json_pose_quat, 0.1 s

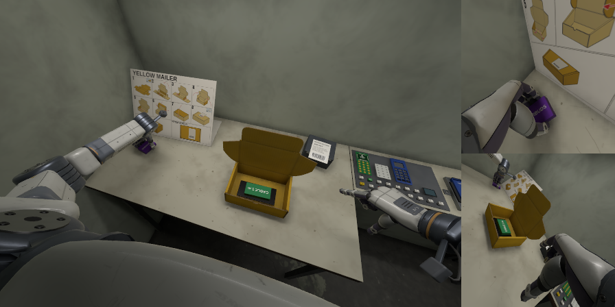R 399 -253 1051, 18 18 -97, 68 68 26, 72, tips 15 -12 123, 15 105 124, 7 44 74, -10 40 66, -22 39 59. L 538 584 875, 0 0 -100, -26 -97 0, 46, tips 15 -15 124, 21 -76 126, 4 -75 125, -13 -74 122, -28 -72 109. Head 18 52. Camera 121 22 1534, 59 19 -79, 31 -95 0
{"right": {"position": [0.399, -0.253, 1.051], "rotation": [0.049, 0.380, 0.916, 0.120], "gripper": 0.072, "thumb": [0.015, -0.012, 0.123], "index": [0.015, 0.105, 0.124], "middle": [0.007, 0.044, 0.074], "ring": [-0.010, 0.040, 0.066], "little": [-0.022, 0.039, 0.059]}, "left": {"position": [0.538, 0.584, 0.875], "rotation": [0.002, -0.992, 0.129, 0.001], "gripper": 0.046, "thumb": [0.015, -0.015, 0.124], "index": [0.021, -0.076, 0.126], "middle": [0.004, -0.075, 0.125], "ring": [-0.013, -0.074, 0.122], "little": [-0.028, -0.072, 0.109]}, "head": [0.315, 0.909]}

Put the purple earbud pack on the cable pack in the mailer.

{"right": {"position": [0.400, -0.252, 1.051], "gripper": 0.071, "thumb": [0.016, -0.011, 0.123], "ring": [-0.010, 0.041, 0.066], "little": [-0.021, 0.039, 0.059]}, "left": {"position": [0.538, 0.585, 0.900], "rotation": [0.000, -0.992, 0.129, 0.002], "gripper": 0.031, "thumb": [0.015, -0.024, 0.123], "index": [0.021, -0.072, 0.125], "middle": [0.004, -0.074, 0.125], "ring": [-0.013, -0.072, 0.121]}}
